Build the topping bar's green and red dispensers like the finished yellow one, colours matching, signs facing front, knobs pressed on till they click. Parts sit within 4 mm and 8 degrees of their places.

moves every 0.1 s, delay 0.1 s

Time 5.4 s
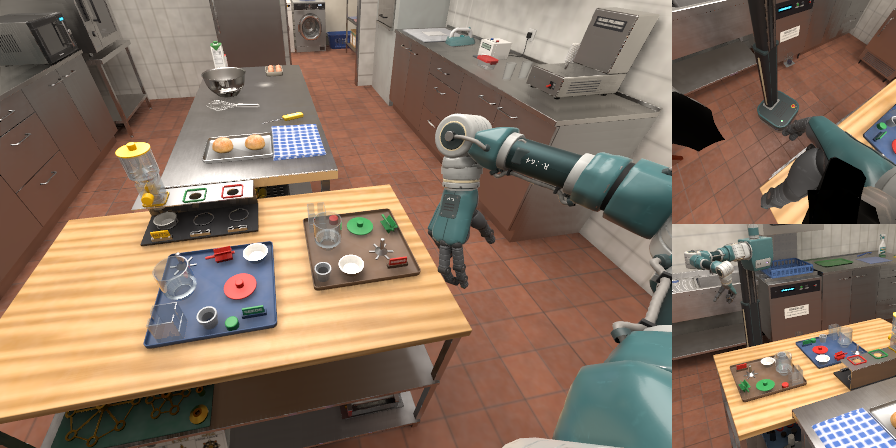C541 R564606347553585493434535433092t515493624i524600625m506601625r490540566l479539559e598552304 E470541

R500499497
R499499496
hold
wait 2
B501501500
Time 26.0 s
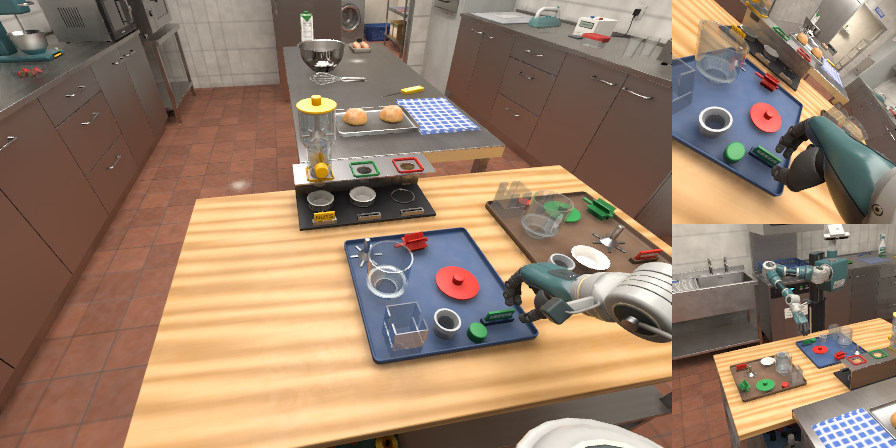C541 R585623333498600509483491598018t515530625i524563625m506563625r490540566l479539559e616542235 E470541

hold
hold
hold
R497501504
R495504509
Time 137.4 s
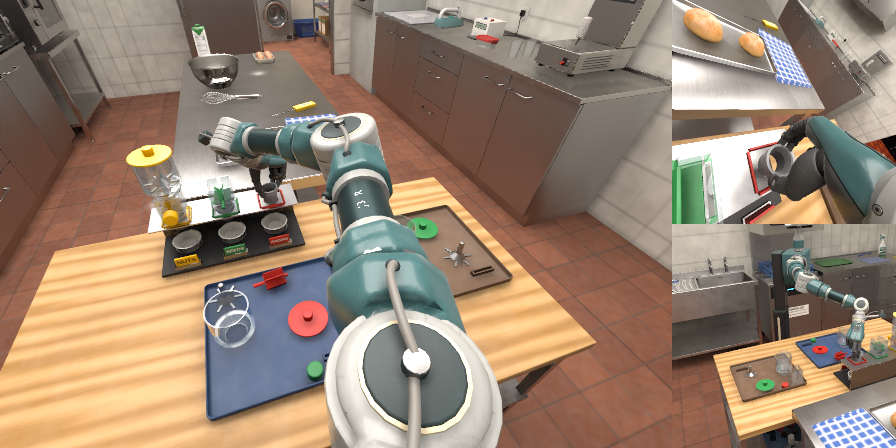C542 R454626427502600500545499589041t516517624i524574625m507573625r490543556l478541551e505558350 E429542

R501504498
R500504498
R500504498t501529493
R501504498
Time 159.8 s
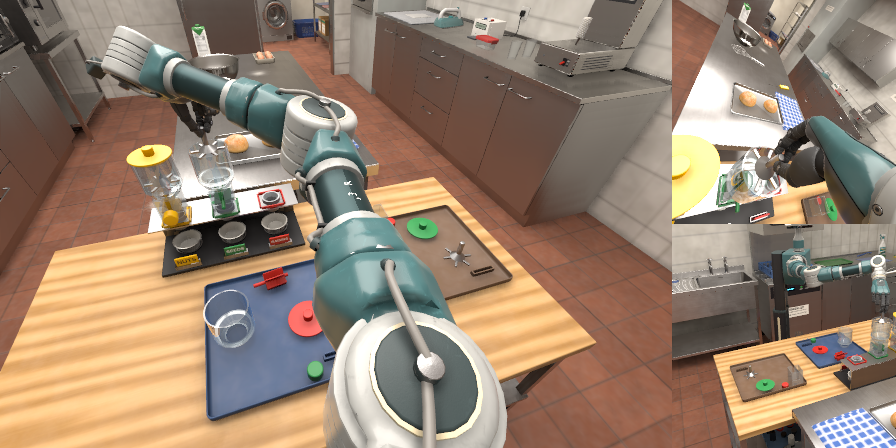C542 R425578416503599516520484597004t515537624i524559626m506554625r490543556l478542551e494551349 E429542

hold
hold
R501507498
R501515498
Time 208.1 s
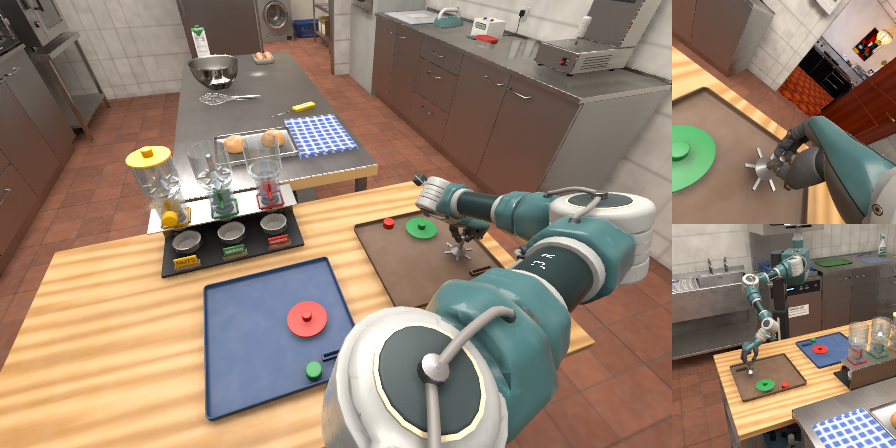C542 R583645398515599505593485533006t515536624i524556625m506557625r490543556l478542551e578565315 E429542

R459470509498488502500e497490505
R454469510498487502500e494492509
R453469511498487502500e493492510
R452469511499487502500e491493512
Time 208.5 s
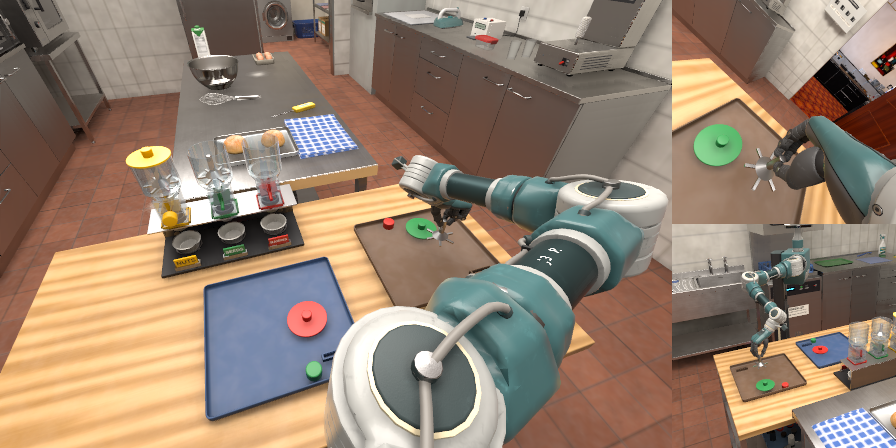C542 R568633402511599504587488548006t515536624i524556625m506557625r490543556l478542551e578562317 E429542

R452470510499488501500e488496515
R452469511499488501500e486494517
R452469511499488501500e485497517
R453468510500489501500e485497516
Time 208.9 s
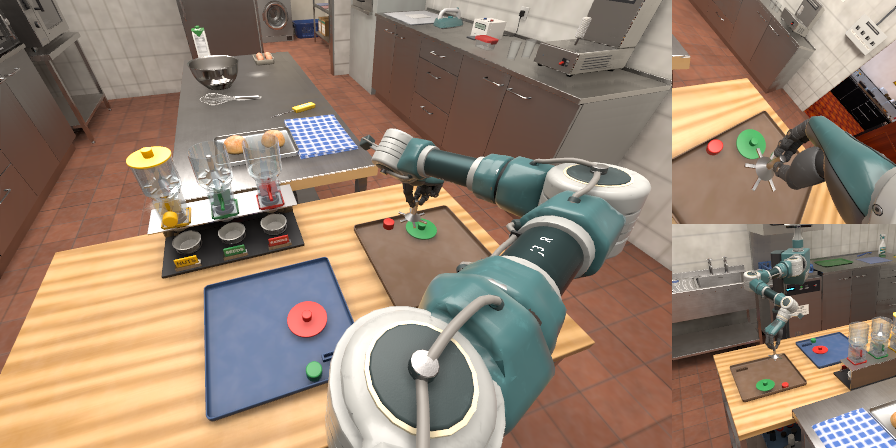C542 R548620407508600504577491563006t515536624i524556625m506557625r490543556l478542551e574559322 E429542

R453468509501489501500e482496519
R453468509501490500500e480496519
R453468509500490500500e478498520
R454466509501491500500e475497521
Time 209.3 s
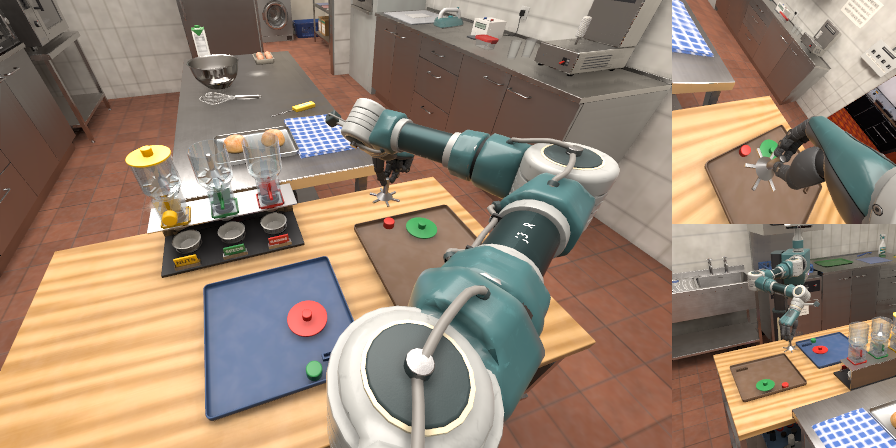C542 R529606411507600506566491574006t515536624i524556625m506557625r490543556l478542551e567557329 E429542

R454467508501491499500e474499520
R454466508502491499500t500511497i499495498e472499520
R455466508502492499500e470498520
R455465508503493499500e467497519
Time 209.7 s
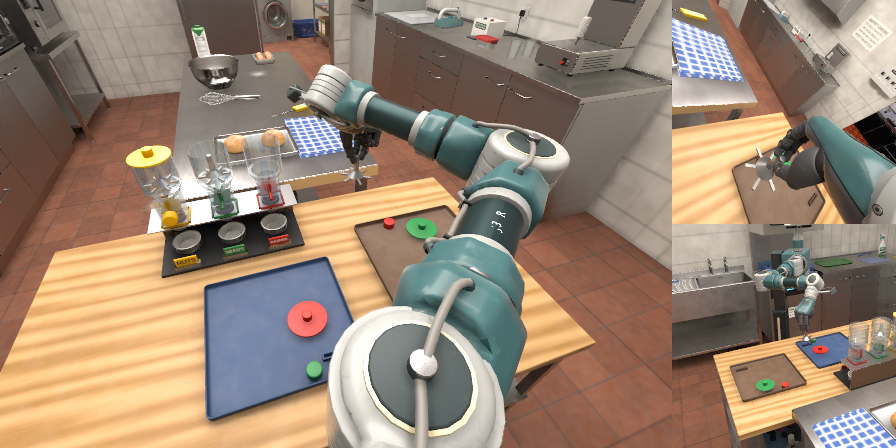C542 R510593416506599508556490582006t515536624i524556625m506557625r490543556l478542551e557556337 E429542

R455466508503493499500e465498518
R454468507503493499500
R453469507503494499500
R451472508
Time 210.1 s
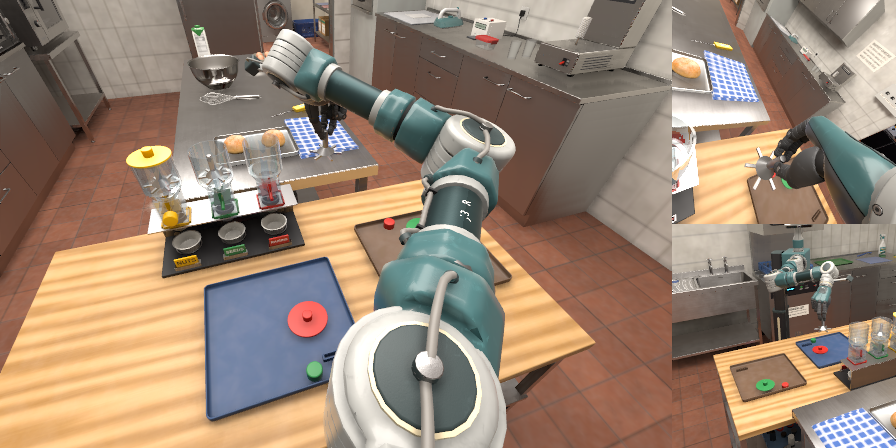C542 R491579420507599512547486587005t515536624i524556625m506557625r490543556l478542551e543555344 E429542

R451476508
R452484507
R455492506
R460500505501500500500
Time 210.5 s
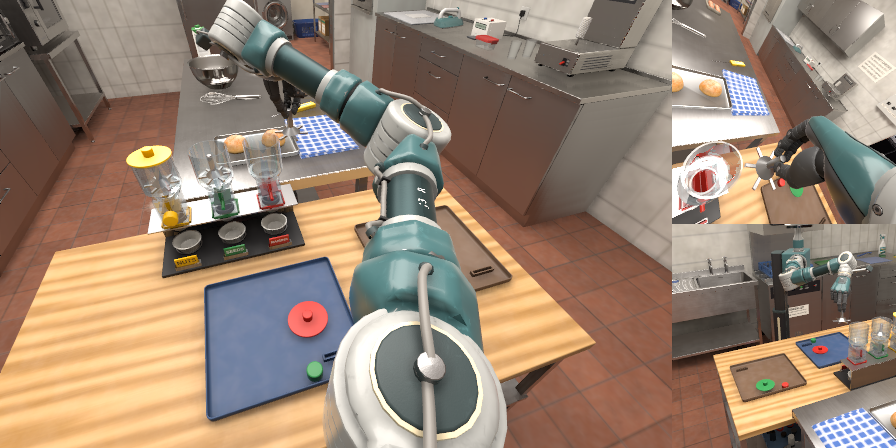C542 R471570424507599513544485588005t515536624i524556625m506557625r490543556l478542551e522553350 E429542

R467506504
R476511502
R484512501
R492508499
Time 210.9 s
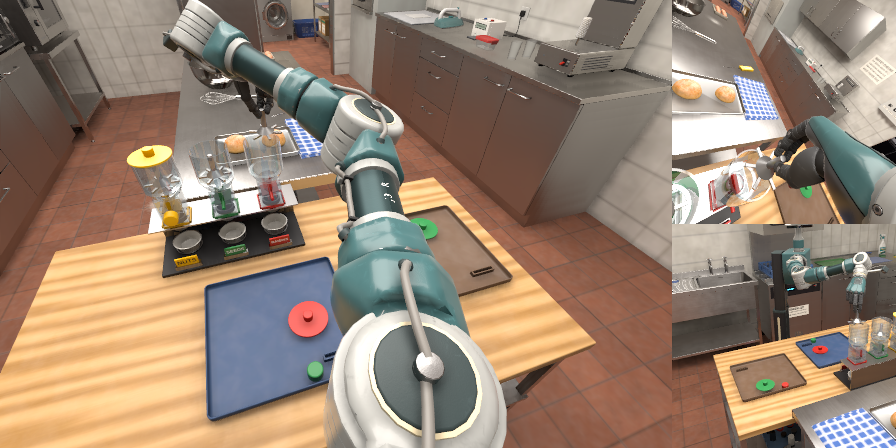C542 R457572426507599513544485588005t515536624i524556625m506557625r490543556l478542551e508552351 E429542

hold
R501499498
hold
hold
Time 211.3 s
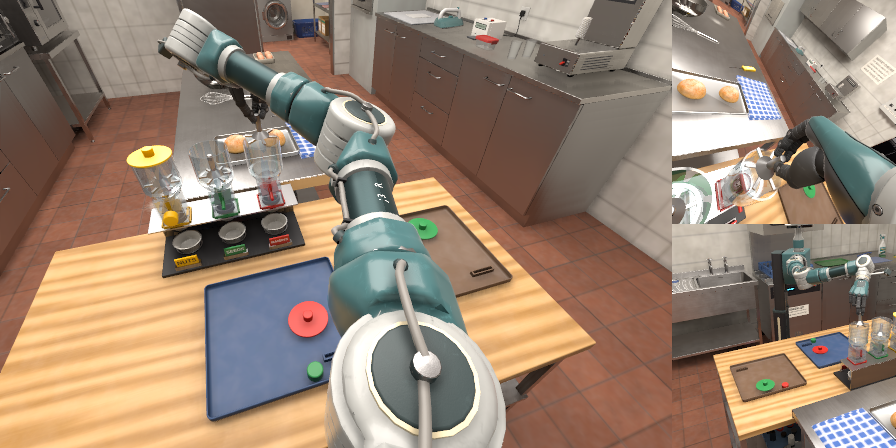C542 R454574426507599514544485588005t515536624i524556625m506557625r490543556l478542551e506552350 E429542

hold
hold
R503498497
hold
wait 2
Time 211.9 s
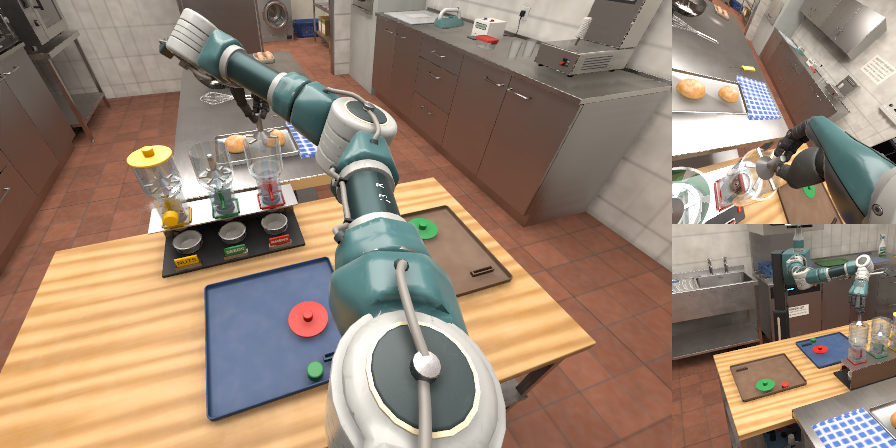C542 R455574426507599514544485588005t515536624i524556625m506557625r490543556l478542551e507552351 E429542

hold
R500501498499500500500
R499503498498500500500
R499504497498500500500
R500504498
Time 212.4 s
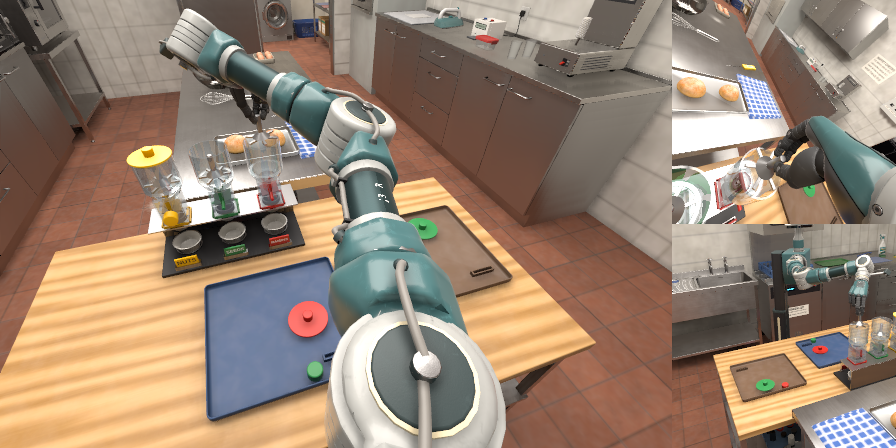C542 R454575426507599512544486589005t515536624i524556625m506557625r490543556l478542551e506552350 E429542

R502504498
R502504498
R501504498
R501504498
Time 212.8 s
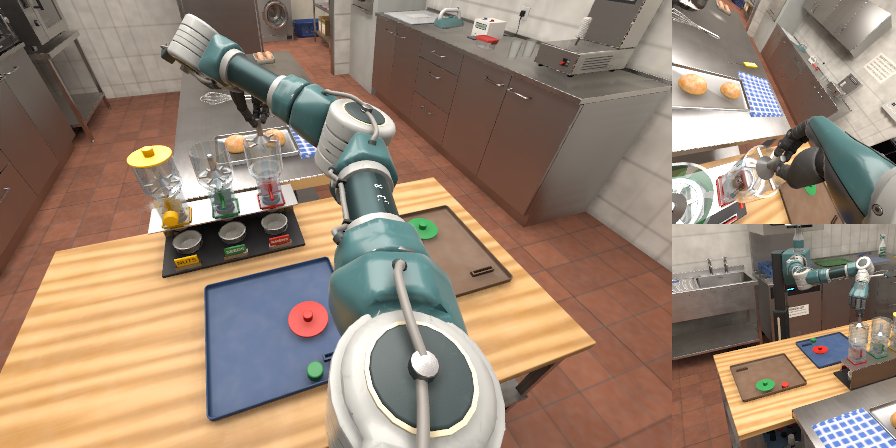C542 R454577426507599511544487589005t515536624i524556625m506557625r490543556l478542551e506553351 E429542

R501503498
hold
hold
hold
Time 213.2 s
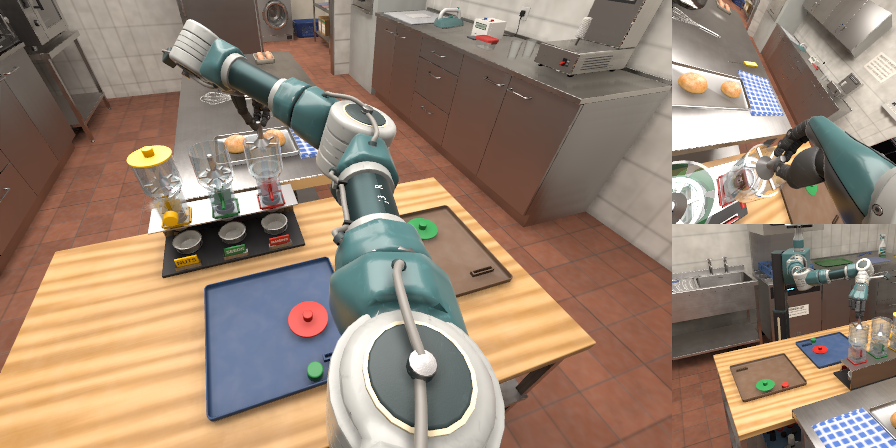C542 R454579426507599511544487589005t515536624i524556625m506557625r490543556l478542551e507553351 E429542

R501506498
R501515498
R501522498
R501525498
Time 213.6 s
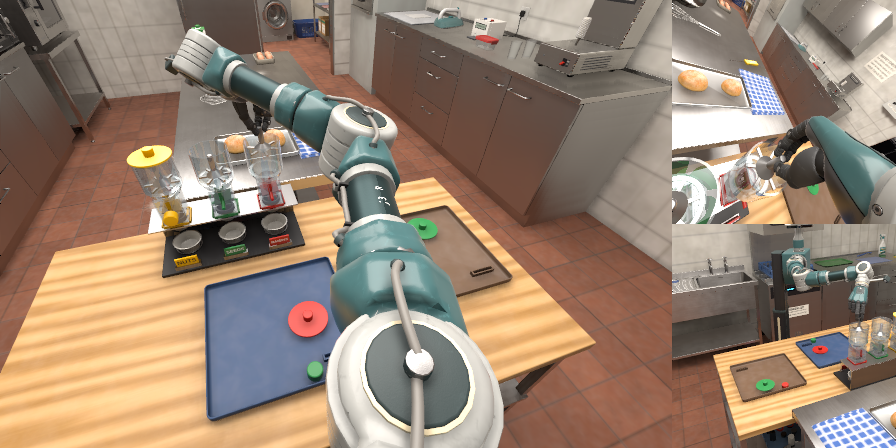C542 R454583426507599511544486589005t515536624i524556625m506557625r490543556l478542551e508554351 E429542

R501524498
R501520498
R501514498
R501510498t501508497i499496499m500496498
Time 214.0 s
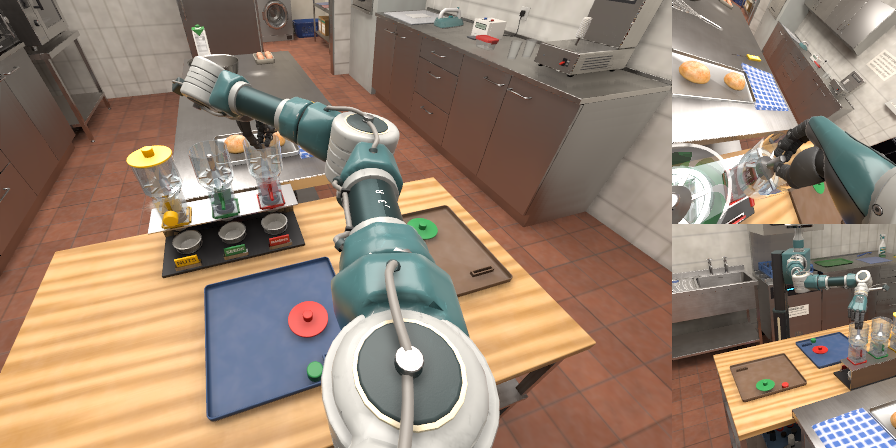C542 R454593426507599512544486589005t515536624i524556625m506557625r490543556l478542551e509557351 E429542

R501506498t500503499i500499499m500499499
R501503498t500499500i500501500m500501500
Rt500499500i500501500m500501500
Rt500498500i500502500m500502500
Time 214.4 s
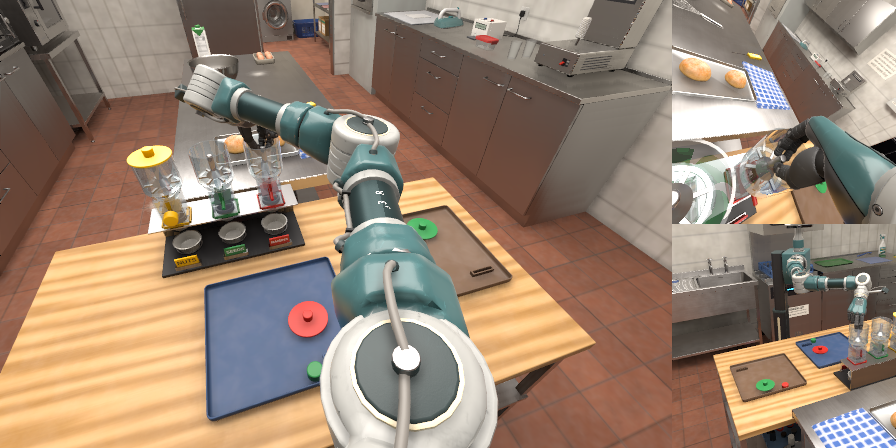C542 R454595426507599512544486589008t515535624i524558625m506558625r490543556l478542551e509558351 E429542

hold
R501497498t500499500
R501489498
R501480496t500497500i500503500m500503500r500498502l500499502
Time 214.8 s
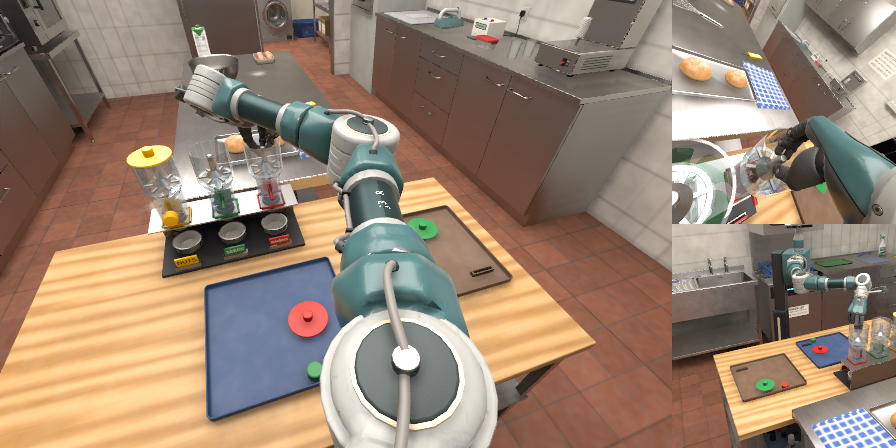C542 R454595426507599511544487589011t515534624i524559625m506560625r490543556l478542551e510558351 E429542

R505476489t500491500i500509500m500508500r500499504l501498503
R510476479t500489500i500511500m500511500r500498507l501498506
R518481466500499501500i500509500l500499503
R524489455500499502500r500500504l500500502
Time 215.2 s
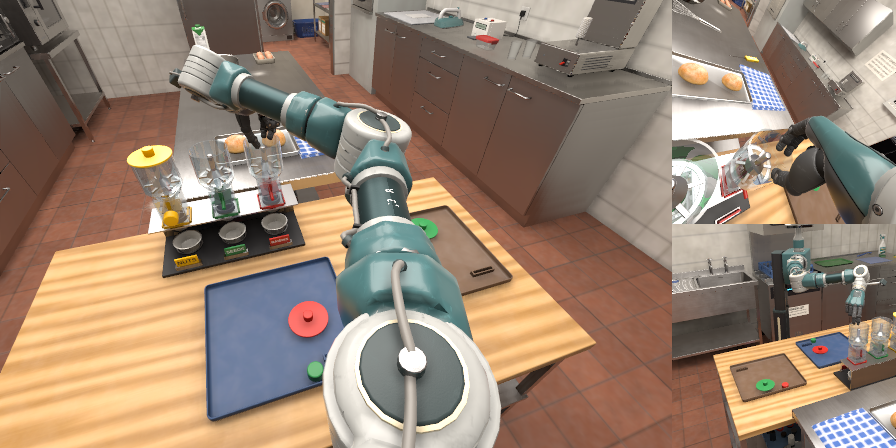C542 R457586420507599512544486589029t514525624i524568625m506569625r490541561l479540555e513556351 E429542

R527499448499499502500r500500502l500500502
R526508447499499502500r500500502
R522520450498499501500r500500502
R519530453498499501500r500500502l501500502
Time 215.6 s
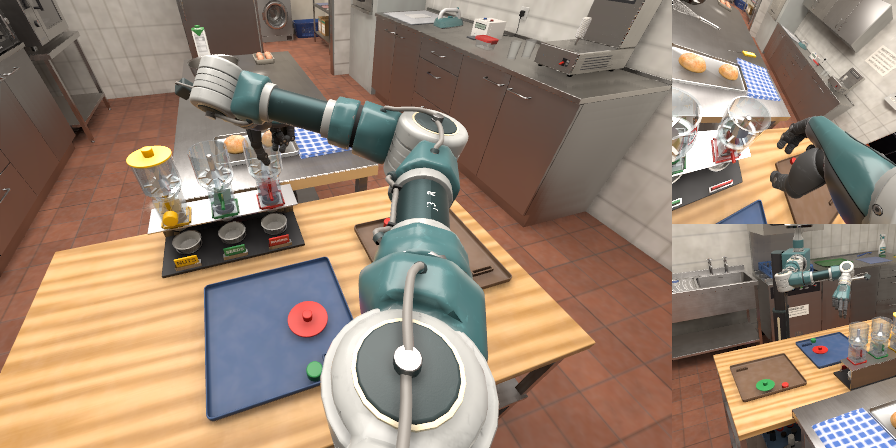C542 R467586400503599513543487589034t514522624i524571625m506571625r490541564l478540558e531555348 E429542

R516538457497500501500
R515542461497500501500r500499501
R514544463497500501500e519500493
R515545463497500501500e515500494
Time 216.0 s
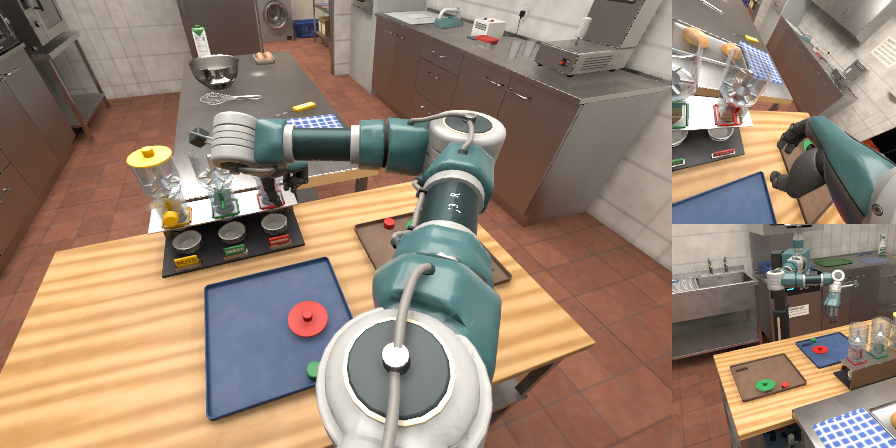C542 R473602384502599510542490590034t514522624i524571625m506571625r490541566l479540559e543554345 E429542

R515544463496501501500e512500495
R514543464496501501500e508499497
R514543464496501501500
R514543464496501501500
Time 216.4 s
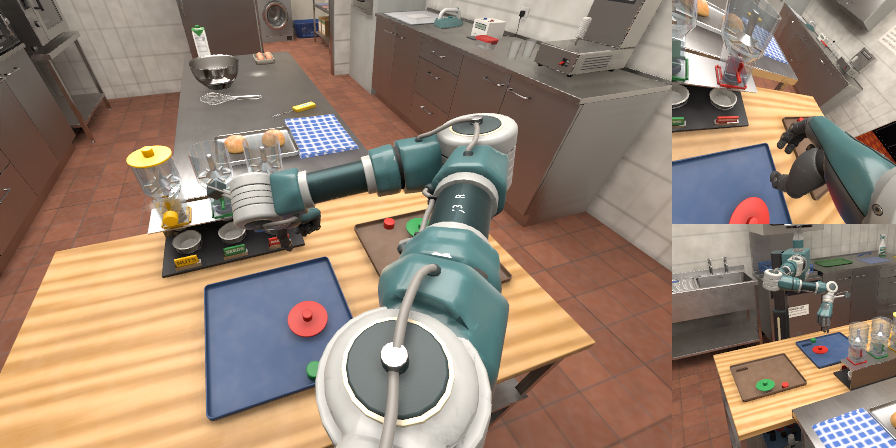C542 R478621369501600506543494590034t514522624i524571625m506571625r490540566l479540559e547554343 E429542

R514541466496501500500
R513537469496501500500
R511533473497501500500
R509529477
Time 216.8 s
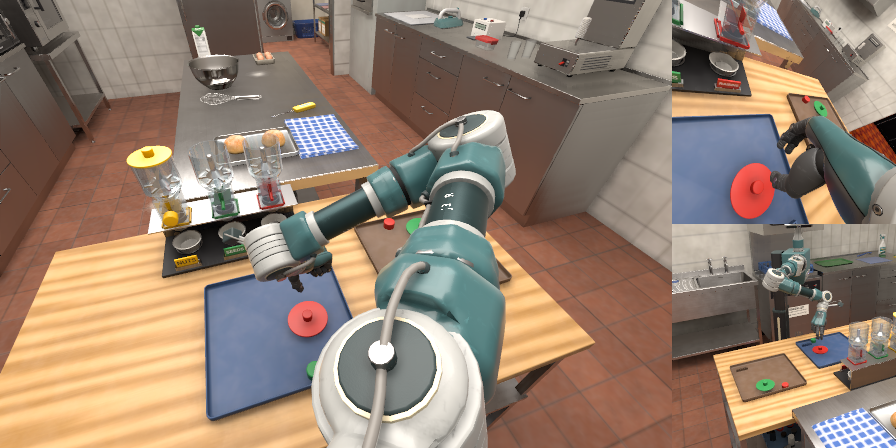C542 R484638356500600501545499589034t514522624i524571625m506571625r490540566l479540559e546554343 E429542

R506524483
R505520488
R503512493
hold
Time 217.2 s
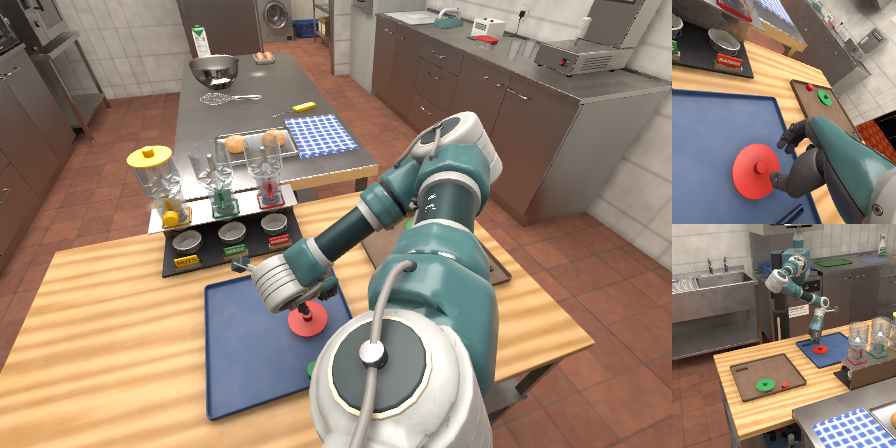C542 R487648349500600500545500589034t514522624i524571625m506571625r490540566l479540559e542556345 E429542

hold
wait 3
R499500500
hold
hold
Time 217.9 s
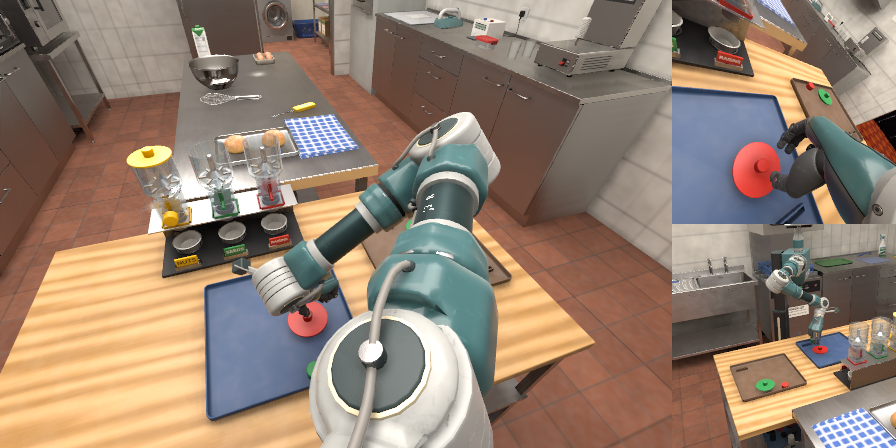C542 R486648349500600500545500589034t514522624i524571625m506572625r490540566l479540559e541556345 E429542

hold
R498500498
R496503498
R495507499
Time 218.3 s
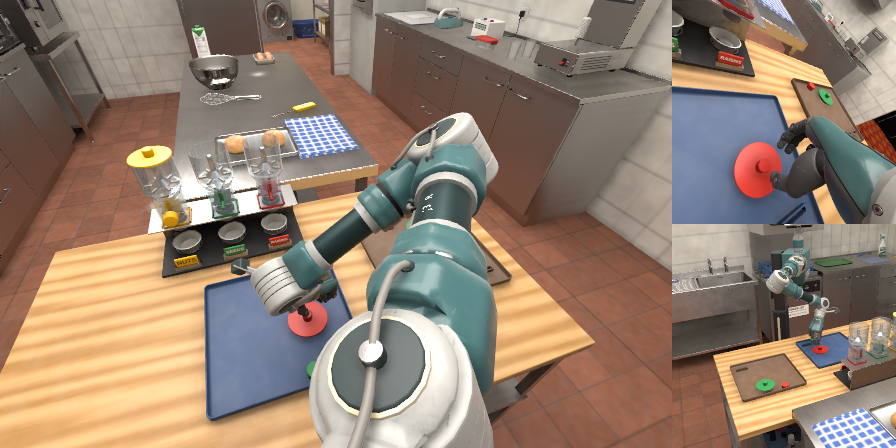C542 R485648349500600500545500589034t514522624i524571625m506571625r490540566l479540559e541556346 E429542

R495511499
R497515499
R499517498
R500516498
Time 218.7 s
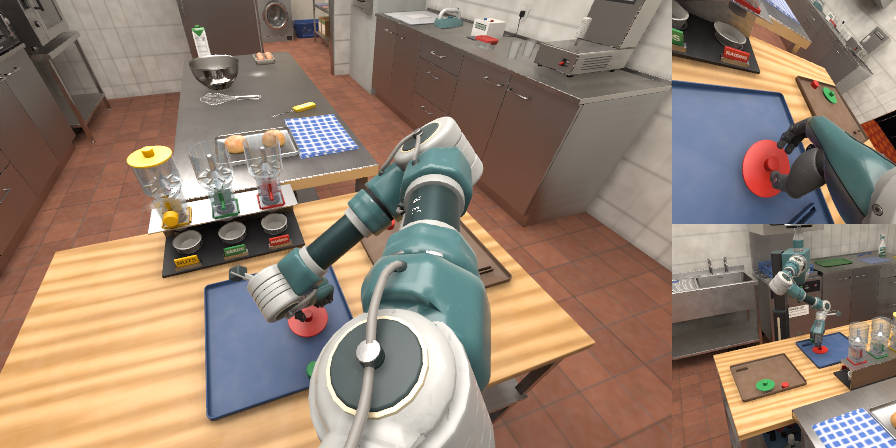C542 R484654349500600500545500589034t514522624i524571625m506571625r490540566l479540559e537558347 E429542

R500512499t501502500i500498500m500498500
R501507499t501505500i500496500m500496500
R501504499m500496500
Rt500504500i500496500m500496500
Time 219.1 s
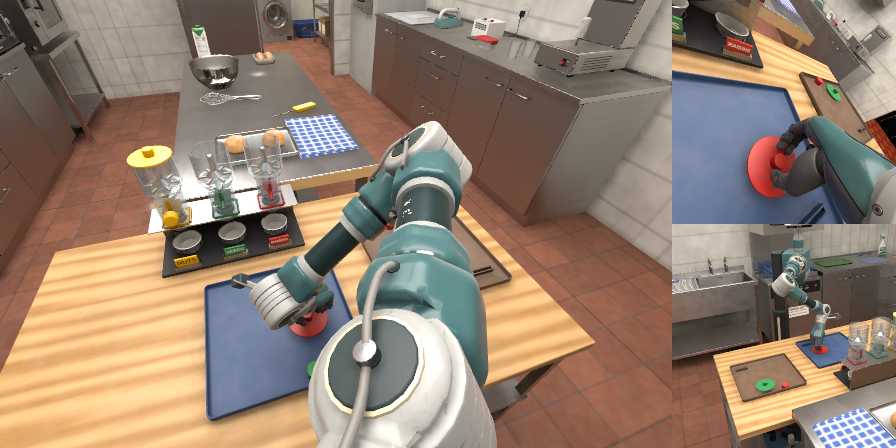C542 R484659349500600500545500589029t515525624i524569625m506569625r490540566l479540559e533560348 E429542

Rt500503500i500496500m500496500
Rt500503500i500496500m500496500
Rt500504500i500496500m500496500
Rt500504500i500496500m500496500
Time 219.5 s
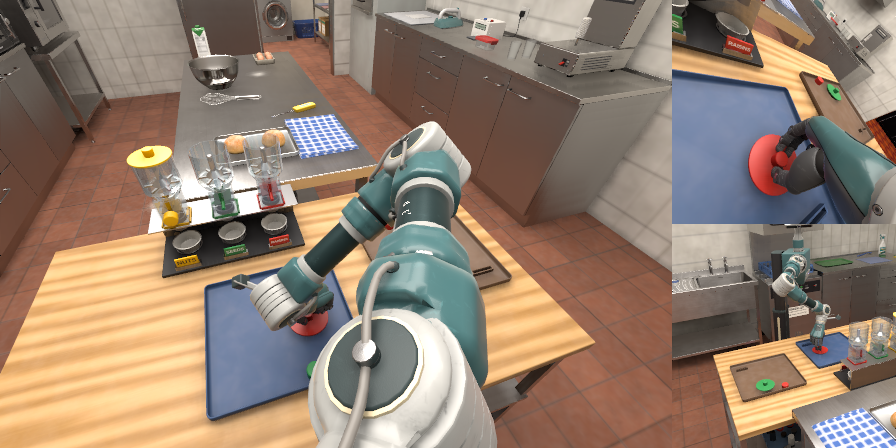C542 R484659349500600500545500589021t515529624i524564625m506564625r490540566l479540559e533561348 E429542

Rt500499500i500501500m500496500
Rm500496500
Rt500505499i499498500m500499500
Rt501514497i499493499m500497498r500500498l500500498
Rt501515496m500497498r500500497
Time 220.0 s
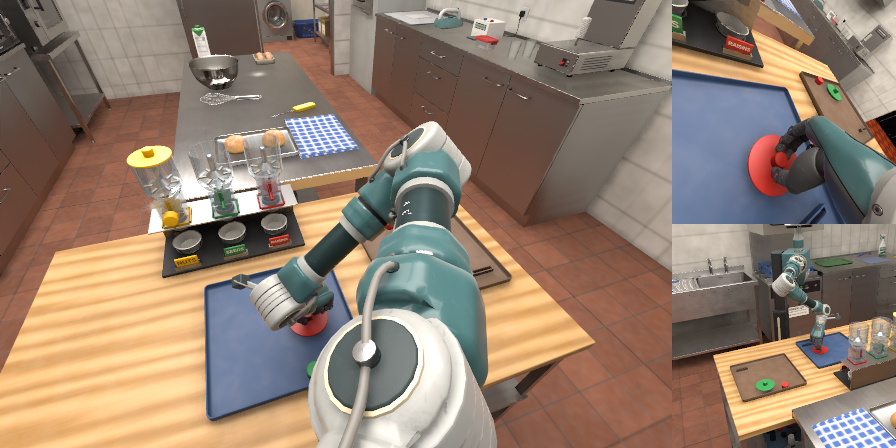C542 R484659349500600500545500589018t515529624i524563625m506561626r490540566l479540559e533560348 E429542

Rt501512497i499494498m500495498l501500497
Rt501513496i499492497m500494497r500500497
Rt501514496r500500497l501501498
Rl500500498
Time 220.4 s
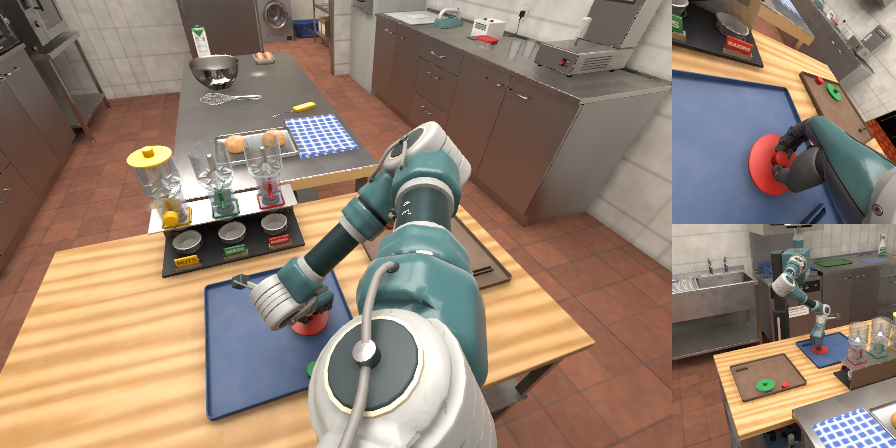C542 R484659349500600500545500589016t515531624i524563625m506561625r490540563l479540556e533560348 E429542

Rr500500497l500500498
Rl500500498
hold
R500498499t502514496r500501497l500501498
R500491499
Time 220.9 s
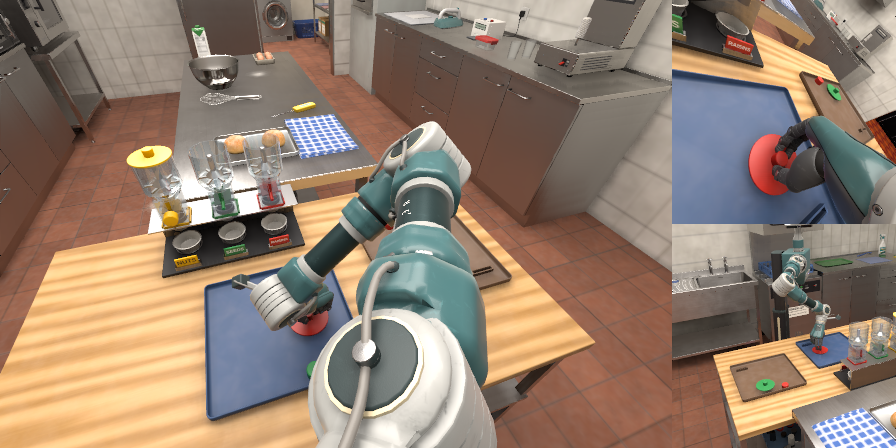C542 R484659349500600500545500589016t515531624i524562625m506561625r490540559l479540553e533560348 E429542

R500481500
R499472506r500501499l500501499
R498467514
R497463523
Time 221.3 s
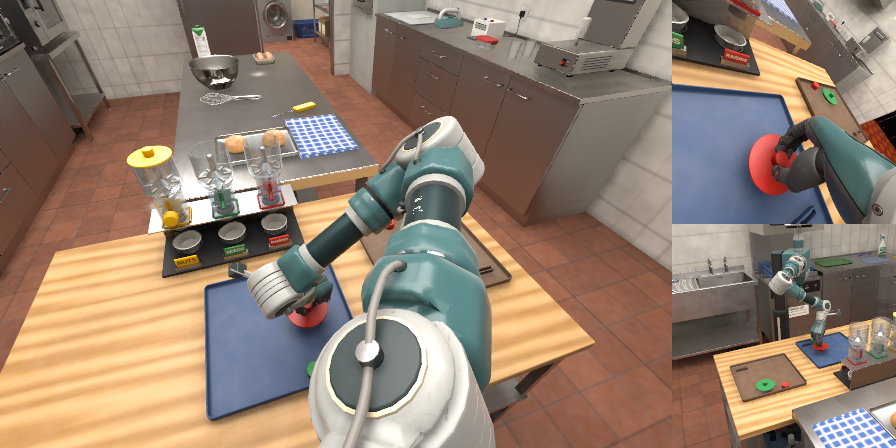C542 R483650351500600500545500589016t515531624i524562625m506561625r490541557l478541552e537558347 E429542

R495459530r500501499e523491492
R494457533e521494491
R494456534e517498493
R494456534500499501500
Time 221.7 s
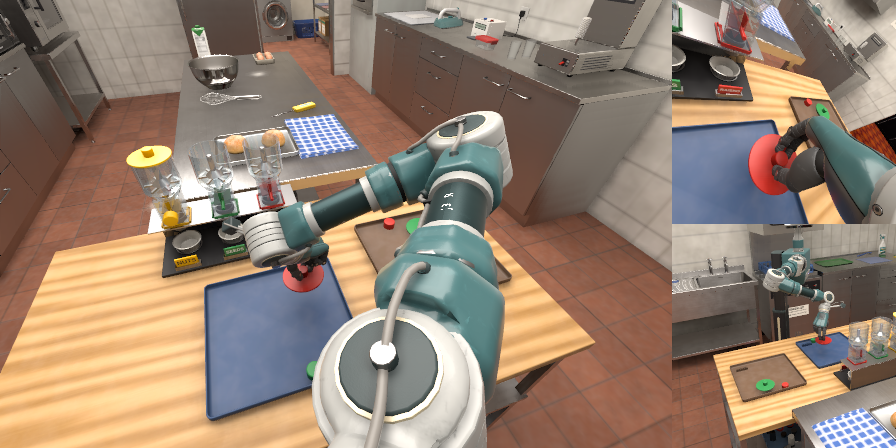C542 R481633364500600500545500589016t515531624i524562625m506561625r490542556l478542551e546554344 E429542

R493455533
R493454532500498502500
R492453531500498503500
R492452529
